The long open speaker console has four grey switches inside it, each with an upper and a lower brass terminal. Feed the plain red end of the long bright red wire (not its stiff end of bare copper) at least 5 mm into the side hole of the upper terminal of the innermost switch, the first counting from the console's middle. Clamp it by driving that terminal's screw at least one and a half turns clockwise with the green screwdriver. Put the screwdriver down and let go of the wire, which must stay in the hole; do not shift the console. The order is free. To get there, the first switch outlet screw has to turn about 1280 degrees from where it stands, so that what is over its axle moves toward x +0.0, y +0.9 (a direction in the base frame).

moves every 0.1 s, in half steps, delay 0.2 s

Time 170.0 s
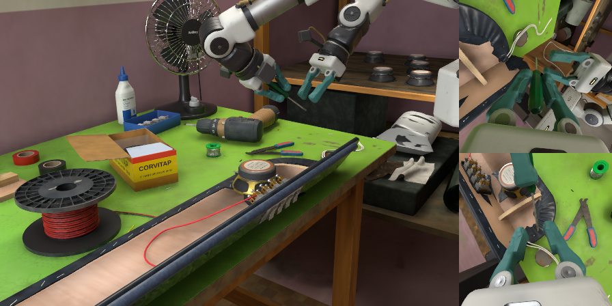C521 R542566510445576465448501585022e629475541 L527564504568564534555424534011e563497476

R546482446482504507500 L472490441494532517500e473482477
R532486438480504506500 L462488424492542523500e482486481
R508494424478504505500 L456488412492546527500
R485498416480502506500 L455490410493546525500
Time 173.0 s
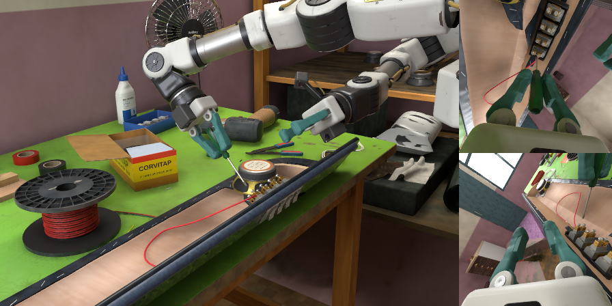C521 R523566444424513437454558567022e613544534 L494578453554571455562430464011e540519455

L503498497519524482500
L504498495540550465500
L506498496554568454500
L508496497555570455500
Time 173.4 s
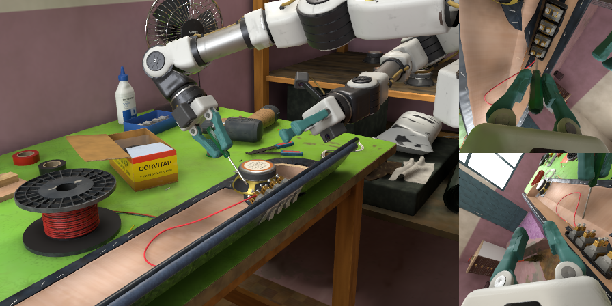C521 R523566444424513437454558567022e613544534 L494577453555570455553429454011e540520454

L508496497557572455500
L507496499553568460500
L507498499536546472500
hold
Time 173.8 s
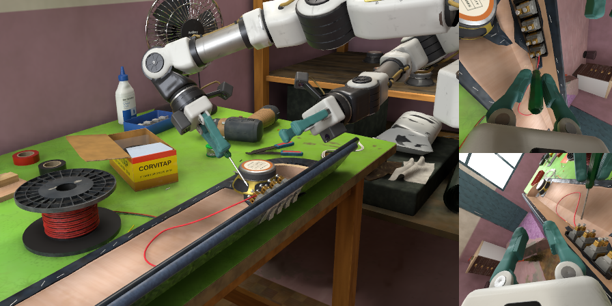C521 R523566444424513437454558567022e613544534 L495577452555571455497448415011e540518456

L503496499503504497500
L503496499
hold
L505498498
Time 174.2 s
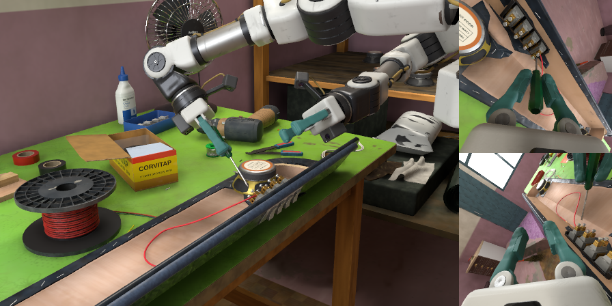C521 R523566444424513437454558567022e613544534 L495577452555571455486455412011e540517456

L506500496497498503500
L508500497
L509500495496496505500
L508500497497496503500
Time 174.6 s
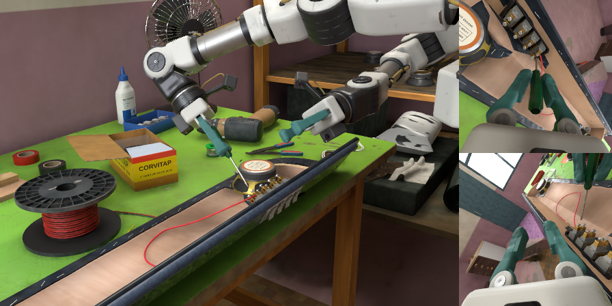C521 R523566444424513437454558567022e613544534 L495578452555571455487454412011e541517457

L508500497497496503500
L506500496
L505500498499498502500
L505498498
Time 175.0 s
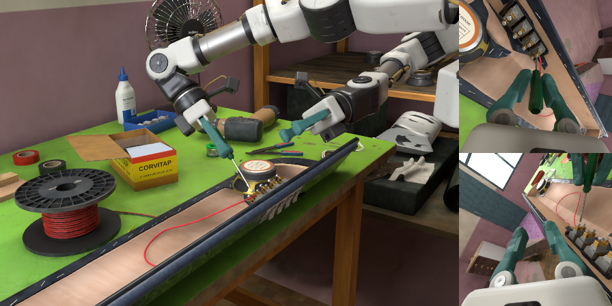C521 R523566444424513437454558567022e613544534 L496578451555570455490452413011e542516458

hold
L505498498
hold
L505500498
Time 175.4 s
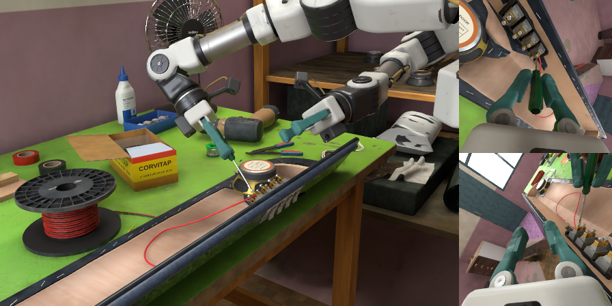C521 R523566444424513437454558567022e613544534 L497578451554571455490452413011e542516458

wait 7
L504498500
hold
L504498500503504497500
L504496500522530479500
L505496498546562461500
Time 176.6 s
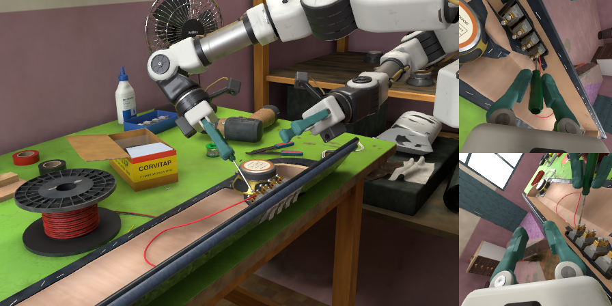C521 R523566444424513437454558567022e613544534 L497579451554571455490452413011e542516459

L506496496562580449500
L506496496568586445500
L506496496567586444500e496500498
L504496495567586444500
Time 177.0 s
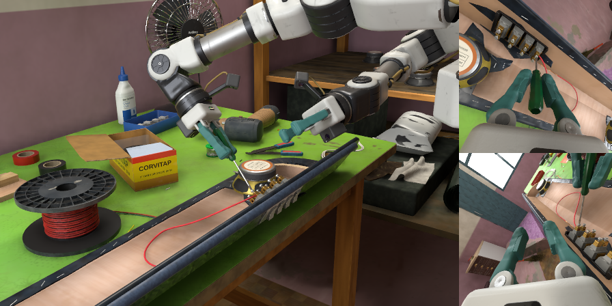C521 R523566444424513437454558567022e613544534 L497578450554570454448486416011e542514458

L503496497567588444500e500506500
L502496496567586444500
L502498496569588443500e498504495
L502498496563582447500
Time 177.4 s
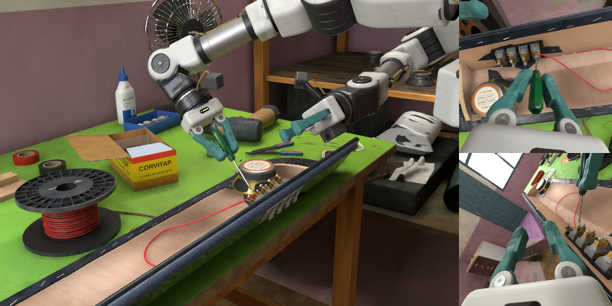C521 R523566444424513437454558567022e613544534 L497578450554570454416540463011e542514459

L500496500542554464500
L499494502515520487500
L501496503481474518500
L505498502453438540500
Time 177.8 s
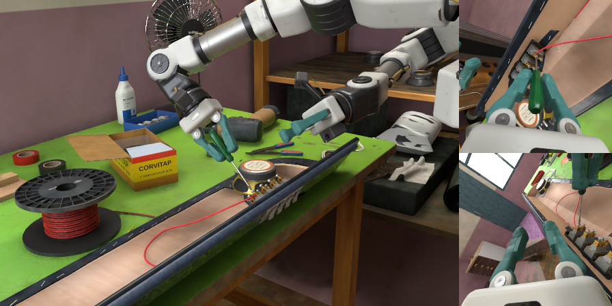C521 R523566444424513437454558567022e613544534 L496578450555570454428567518011e541514457

L505498502437418553500
L505498502433414556500
L505498502433414556500
L505500502433414556500
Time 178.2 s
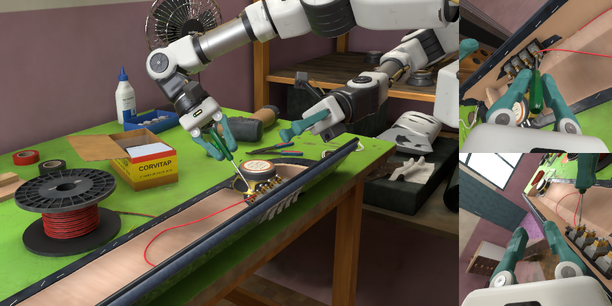C521 R523566444424513437454558567022e613544534 L496578450554571455416545470011e542515458

L505498504432412555500
L503500503433412556500
L502500501433412556500
L502500501433414556500
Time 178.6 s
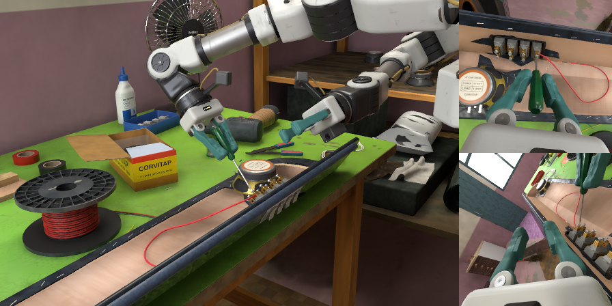C521 R523566444424513437454558567022e613544534 L497578451555570455442492419011e543517459

L502500501432414555500
L502500501432414555500
L500500500431412557500
L501500498433414556500
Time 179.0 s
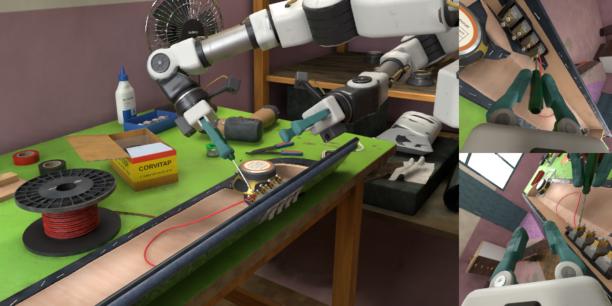C521 R523566444424513437454558567022e613544534 L496578451554570454504444417011e543520459

L501500498433414556500
L503498499437418553500
L503498497458444536500
L506500496483478514500
